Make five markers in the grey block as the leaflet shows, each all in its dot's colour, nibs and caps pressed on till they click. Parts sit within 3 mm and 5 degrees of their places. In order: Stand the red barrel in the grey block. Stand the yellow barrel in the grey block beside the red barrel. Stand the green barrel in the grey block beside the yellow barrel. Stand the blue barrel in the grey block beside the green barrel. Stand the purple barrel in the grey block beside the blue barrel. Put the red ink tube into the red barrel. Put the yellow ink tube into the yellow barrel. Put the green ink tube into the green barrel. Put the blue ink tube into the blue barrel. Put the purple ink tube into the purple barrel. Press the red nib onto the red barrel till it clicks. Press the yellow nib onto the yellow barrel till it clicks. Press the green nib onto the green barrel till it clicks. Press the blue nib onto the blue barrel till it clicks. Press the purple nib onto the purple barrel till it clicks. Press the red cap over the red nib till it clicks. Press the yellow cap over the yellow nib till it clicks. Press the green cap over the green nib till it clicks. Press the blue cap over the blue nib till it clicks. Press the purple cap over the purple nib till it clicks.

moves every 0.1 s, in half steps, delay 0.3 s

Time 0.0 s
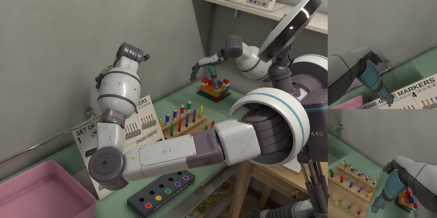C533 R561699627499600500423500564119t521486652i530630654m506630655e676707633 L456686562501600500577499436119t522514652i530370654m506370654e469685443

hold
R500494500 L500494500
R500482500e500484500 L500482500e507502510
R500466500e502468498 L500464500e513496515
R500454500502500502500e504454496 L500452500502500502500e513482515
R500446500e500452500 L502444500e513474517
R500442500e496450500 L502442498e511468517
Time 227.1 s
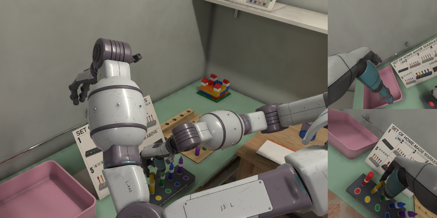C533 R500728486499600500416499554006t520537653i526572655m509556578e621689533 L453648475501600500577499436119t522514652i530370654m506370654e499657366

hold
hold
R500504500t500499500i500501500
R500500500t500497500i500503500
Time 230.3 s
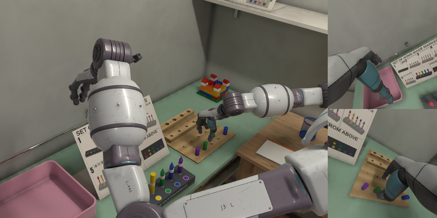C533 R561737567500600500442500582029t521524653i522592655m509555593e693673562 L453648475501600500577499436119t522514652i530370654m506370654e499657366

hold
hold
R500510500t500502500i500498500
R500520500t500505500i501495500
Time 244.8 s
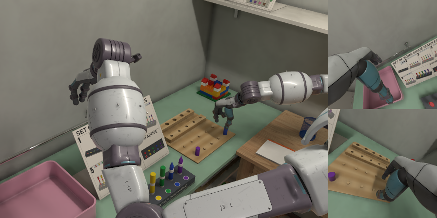C533 R585734591500600500442500581028t521525653i522592655m508554592e713656565 L453648475501600500577499436119t522514652i530370654m506370654e498657366

R513530515
R504518504
hold
hold
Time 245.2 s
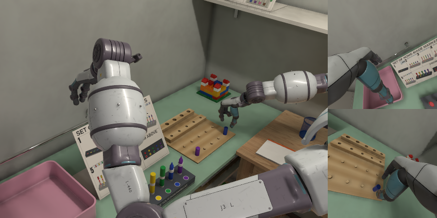C533 R593741602500600499442500582028t521525653i522592655m508554592e719653564 L453648475501600500577499436119t522514652i530370654m506370654e499657366

hold
R500510500t501503500i500498500
R500520500t500506500i500494500
R500532500
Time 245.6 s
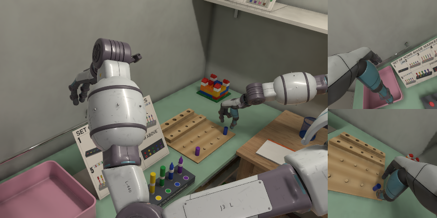C533 R593742602500600500442500582028t521525653i522592655m508554592e719654564 L453648475501600500577499436119t522514652i530370654m506370654e498657366

R500536500t500505499i500495499
R500532498t501516497i502485497m500500497e490510499
R500522500t500501500i500497500m500500501
R500510502t501507499i501492499m500500499
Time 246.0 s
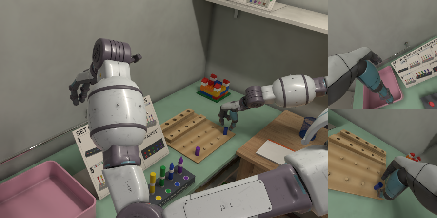C533 R593747602500600500442500582020t521530653i522587655m508554592e718656563 L453648475501600500577499436119t522514652i530370654m506370654e498657366

Rt500491501i499508501m500501502
Rt500494501i499506501
hold
Rt500501501i500500501m500500501
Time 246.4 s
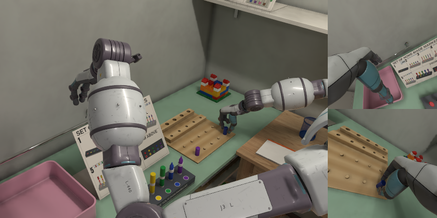C533 R593752602500600500442500582008t522537652i523579654m508554591e717658563 L453648475501600500577499436119t522514652i530370654m506370654e498657366

Rt500506500i501495500
Ri501494500
Rt500506500i501493500
Rt500504500i500494500
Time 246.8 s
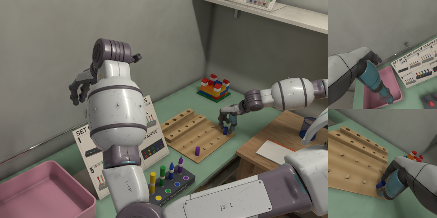C533 R593751602500600500442500582017t521532653i523585655m508555593e717658563 L453648475501600500577499436119t522514652i530370654m506370654e499657366

Rt500504500i500494500
Rt500500499i500498500
Rt500504499i501495499m500500499
R500502500t500507498i501492497m500499496
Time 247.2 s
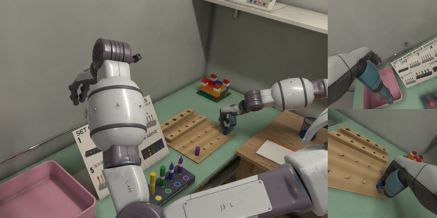C533 R593751602500600500442500582007t522538653i524577655m508555593e717658563 L453648475501600500577499436119t522514652i530370654m506370654e499657366

Rt501510498i502491497
Ri501492497m500500496
Rt501510498i501491498m500500496
R500498500m500500496
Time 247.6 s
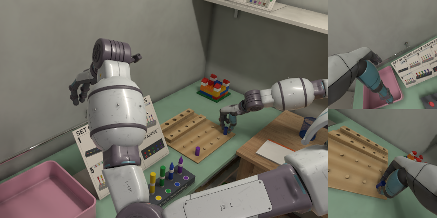C533 R593752602500600500442500582006t521538653i524575655m508554591e717658563 L453648475501600500577499436119t522514652i530370654m506370654e499657366

R500492500m500500496
R500482500
R500472500m500500496
R500466500
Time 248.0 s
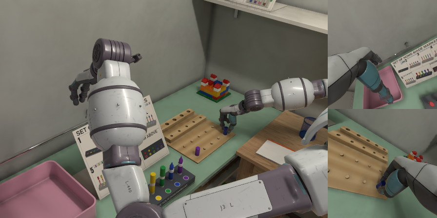C533 R593751602500600500442500582005t521539653i524575655m508554586e717658563 L453648475501600500577499436119t522514652i530370654m506370654e499657366

R500468500m500500496
R498474500
Rt502510497m500501498
R500496502
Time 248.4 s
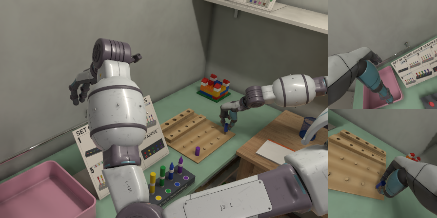C533 R593745602500600500442500582005t521539653i524575655m508554582e718655564 L453648475501600500577499436119t522514652i530370654m506370654e498657366

hold
hold
R493492490
R483484477
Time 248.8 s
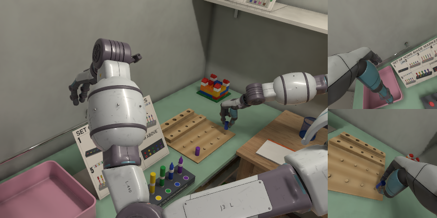C533 R593743602500600500442500582005t521539653i524576655m508555579e719654564 L453648475501600500577499436119t522514652i530370654m506370654e499657366

R468476460
R457472443
R448470431500496498500e466518504
R443470424500494498500e460520505
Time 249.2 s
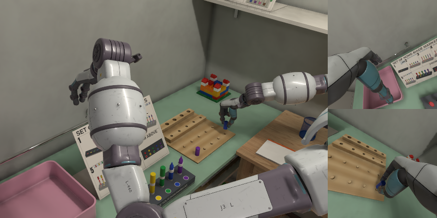C533 R591740599500600500442500582005t521539653i524576655m508555579e718654564 L453648475501600500577499436119t522514652i530370654m506370654e498657366

R439468422500492500500
R441474420500490500500
R441470422500488502500
R441472420500486502500e450524501
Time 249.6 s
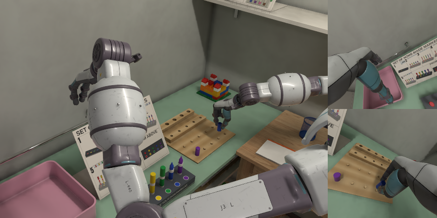C533 R579733583500600500440500580005t521539653i524576655m508555579e711658565 L453648475501600500577499436119t522514652i530370654m506370654e499657366

R441472420500486500500e444522500
R439472420500484500500e440524500
R439472422500484500500e438524498
R441476420498484500500e436526496
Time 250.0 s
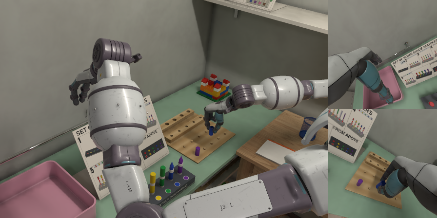C533 R566727566499600501433499574005t521539653i524576655m508555579e701664565 L453648475501600500577499436119t522514652i530370654m506370654e498657366

R439470422498484502500e434522494
R441474420500486502500t501509498e430522492
R441476420500486502500e427522489
R439476420500488502500e423522485
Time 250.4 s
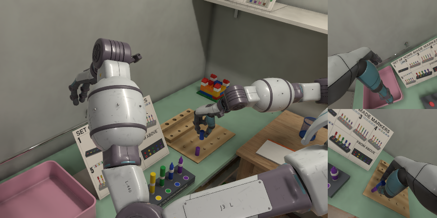C533 R553721549499600500424499565005t521539653i524576655m508555579e687670565 L453648475501600500577499436119t522514652i530370654m506370654e498657366

R439478420500490500500e419520481
R439480420500492500500e415520477
R439486418500494500500e414522472
R441488420500496500500e414522469
